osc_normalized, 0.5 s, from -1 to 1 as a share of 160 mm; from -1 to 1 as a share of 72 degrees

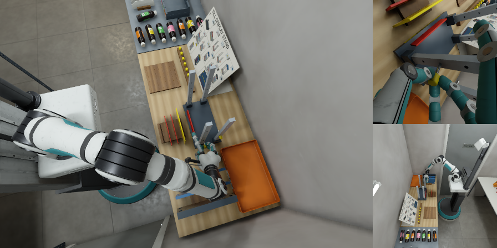R 583 -128 162, 18 74 -65, 97 0 26, 9, tips 0 -13 145, 89 -29 145, 7 9 146, -8 10 146, -89 -29 145. Base. Camera 423 -254 1026, 11 29 -95, 96 -27 3

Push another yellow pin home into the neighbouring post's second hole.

[0.022, 0.026, -0.087, -0.004, 0.005, 0.000, 0.90, 0.000, 0.000, 0.000, 0.000, 0.000, 0.000, 0.000, 0.000, 0.000, 0.000, 0.000, 0.000, 0.000, 0.000, 0.000, 0.000, -0.002, -0.001]
